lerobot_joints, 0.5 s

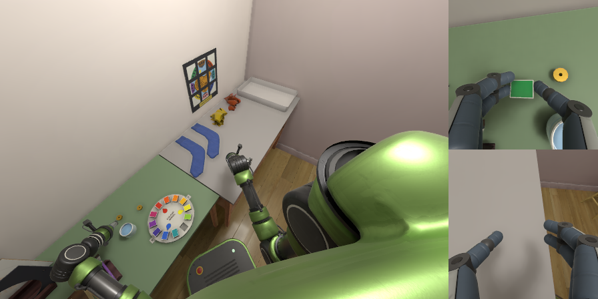R joints 3 -10 119 -8 -61 125, 502 -349 881, 25 -66 -71, -83 -53 19, 60, tips 0 -39 146, 12 38 147, -12 38 147. L joints 37 -13 117 39 -82 62, 454 413 838, 49 37 -79, 39 -90 -17, 28, tips 0 23 145, 12 -21 146, -12 -24 147. Torso joints 612. Base. Camera 100 -32 1610, 55 -27 -79, -43 -90 0
{"right_j1.pos": 3.3, "right_j2.pos": -10.4, "right_j3.pos": 119.2, "right_j4.pos": -8.2, "right_j5.pos": -61.2, "right_j6.pos": 124.6, "right_grip.pos": 47, "right_thumb_x.pos": 0.0, "right_thumb_y.pos": -38.9, "right_thumb_z.pos": 145.8, "right_index_x.pos": 11.5, "right_index_y.pos": 37.5, "right_index_z.pos": 146.6, "right_middle_x.pos": -11.5, "right_middle_y.pos": 38.1, "right_middle_z.pos": 146.7, "left_j1.pos": 36.6, "left_j2.pos": -13.2, "left_j3.pos": 117.3, "left_j4.pos": 38.6, "left_j5.pos": -81.7, "left_j6.pos": 62.4, "left_grip.pos": 22, "left_thumb_x.pos": 0.0, "left_thumb_y.pos": 22.8, "left_thumb_z.pos": 145.4, "left_index_x.pos": 11.5, "left_index_y.pos": -20.5, "left_index_z.pos": 146.2, "left_middle_x.pos": -11.5, "left_middle_y.pos": -24.3, "left_middle_z.pos": 147.0, "t1.pos": 611.5, "forward.pos": 0.0, "left.pos": 0.0, "turn_left.pos": 0.0}

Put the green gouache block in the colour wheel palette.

{"right_j1.pos": 3.3, "right_j2.pos": -10.4, "right_j3.pos": 119.3, "right_j4.pos": -8.2, "right_j5.pos": -61.2, "right_j6.pos": 124.6, "right_grip.pos": 47, "right_thumb_x.pos": 0.0, "right_thumb_y.pos": -39.1, "right_thumb_z.pos": 145.9, "right_index_x.pos": 11.5, "right_index_y.pos": 37.2, "right_index_z.pos": 146.0, "right_middle_x.pos": -11.5, "right_middle_y.pos": 38.4, "right_middle_z.pos": 147.1, "left_j1.pos": 25.5, "left_j2.pos": -11.7, "left_j3.pos": 120.6, "left_j4.pos": 41.1, "left_j5.pos": -95.7, "left_j6.pos": 54.2, "left_grip.pos": 21, "left_thumb_x.pos": 0.0, "left_thumb_y.pos": 21.4, "left_thumb_z.pos": 145.2, "left_index_x.pos": 11.5, "left_index_y.pos": -20.9, "left_index_z.pos": 146.1, "left_middle_x.pos": -11.5, "left_middle_y.pos": -21.5, "left_middle_z.pos": 145.9, "t1.pos": 611.5, "forward.pos": 0.0, "left.pos": 0.0, "turn_left.pos": 0.0}
